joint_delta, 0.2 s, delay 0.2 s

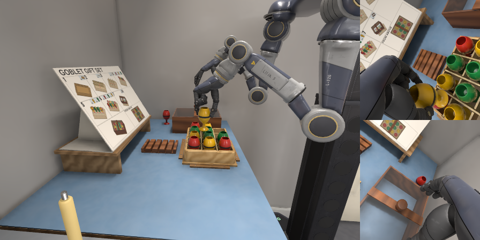R joints 28 12 -5 132 15 -108 -13, 383 -277 253, 0 0 -100, 100 0 0, 96, tips 15 -12 123, 21 106 124, 4 106 125, -13 107 122, -28 104 102. L joints -9 6 -16 120 -2 -88 -9, 411 68 187, 8 12 -99, -86 51 0, 27, tips 15 -17 124, 15 -72 125, 7 -45 62, -10 -43 56, -22 -42 51. Torso joints 683. Base. Camera 440 719 364, 9 -95 -30, -100 -9 -1

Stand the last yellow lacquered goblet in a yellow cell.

Rt500500500 L416454423520464521539485t501488498i502512498m500500500r500500500l501501501 B500500500
